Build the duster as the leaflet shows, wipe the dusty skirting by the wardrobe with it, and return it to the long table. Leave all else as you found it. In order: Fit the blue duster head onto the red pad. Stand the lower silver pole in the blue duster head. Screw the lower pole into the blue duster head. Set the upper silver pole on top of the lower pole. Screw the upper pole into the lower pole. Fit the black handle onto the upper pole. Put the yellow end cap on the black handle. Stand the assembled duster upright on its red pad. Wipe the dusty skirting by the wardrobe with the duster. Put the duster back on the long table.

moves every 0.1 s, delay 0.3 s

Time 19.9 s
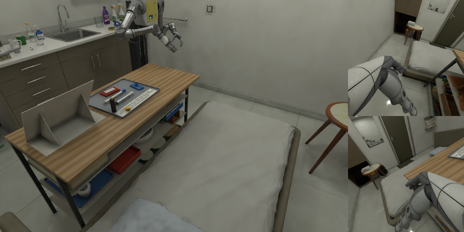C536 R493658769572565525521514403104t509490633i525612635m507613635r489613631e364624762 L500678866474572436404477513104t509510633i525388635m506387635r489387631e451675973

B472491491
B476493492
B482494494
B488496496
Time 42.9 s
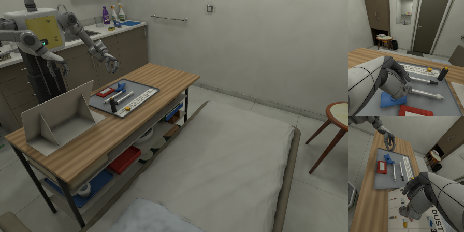C536 R328627534482598493587519545036t514525634i525576636m506577636r489578631e232560502 L377661618491577437401500514012t516463634i525436635m506435635r489456570e328664728

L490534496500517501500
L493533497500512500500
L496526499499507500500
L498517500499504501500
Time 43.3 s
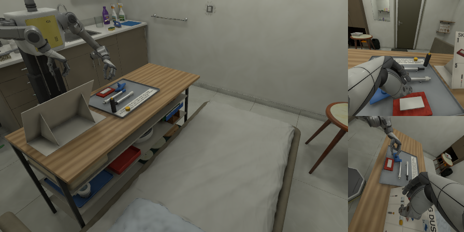C536 R329625533478597486580526554036t514525634i525576636m506577636r489578631e236559503 L369674615474577441409500541012t516463634i525436635m506435635r489457571e329660736

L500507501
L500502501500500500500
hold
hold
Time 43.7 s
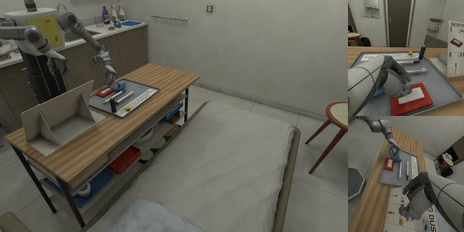C536 R329625533478597486580526554036t514525634i525576636m506577636r489578631e236559502 L368682615469576443412500548012t516463634i525436635m506435635r489457571e329659737

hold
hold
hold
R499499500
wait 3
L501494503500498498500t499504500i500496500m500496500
